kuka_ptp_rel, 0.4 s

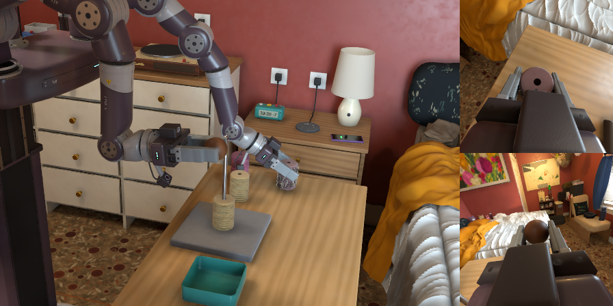R joints -5 50 50 83 0 -99 0, 577 -144 333, 99 8 11, 8 -100 1, 47. L joints 19 87 33 44 -1 -40 0, 605 375 62, 78 26 -56, 32 -95 0, 59. Torso joints 916. Base. Camera 963 -1058 776, -33 85 -41, 92 38 4

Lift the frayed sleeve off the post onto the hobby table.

R: PTP_REL {A1 -0.07, A2 0.07, A3 -0.09, A4 -0.09, A5 0.06, A6 0.15, A7 -0.02}
R: GRIP(36.6)
L: PTP_REL {A1 0.17, A2 2.37, A3 -1.23, A4 -1.81, A5 -0.24, A6 0.71, A7 0.10}
L: GRIP(49.0)
